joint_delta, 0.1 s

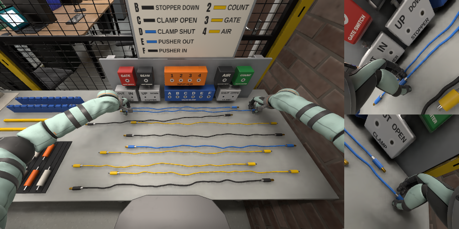R joints 45 66 -47 72 75 -48 31, 593 -447 12, 1 -5 -100, 100 1 1, 22, tips 12 22 104, 20 57 105, 5 57 105. L joints 50 51 -51 91 55 -73 72, 583 248 13, 0 5 -100, -100 -1 0, 22, tips 12 -22 105, 20 -57 105, 5 -57 105. Torso joints 252. Base. Head 0 45. Camera 133 -1 552, 62 0 -78, 0 -100 0

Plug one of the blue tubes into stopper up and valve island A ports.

R500499499498500500499501t500501500i500500500m500499500 L500499500499498501500500t501498500i500501500m500501500 B500500500
